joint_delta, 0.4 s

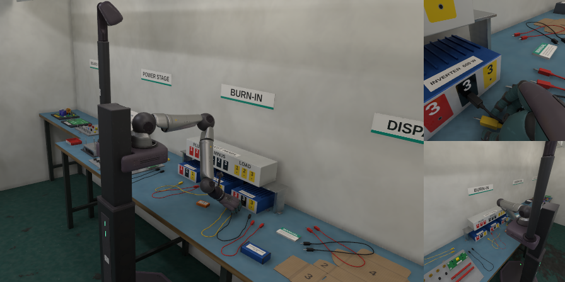R joints 11 93 -35 103 -11 -63 94, 442 -291 15, 53 24 -82, 41 -91 0, 12, tips 16 28 125, 15 67 125, 6 43 74, -10 40 66, -22 39 59. Torso joints 855. Base. Camera -786 -1359 887, 66 69 -29, 73 -68 5

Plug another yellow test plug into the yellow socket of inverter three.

R499495499505498501500489t500511500i501489500m500501500r500500500l500500500 B500500500
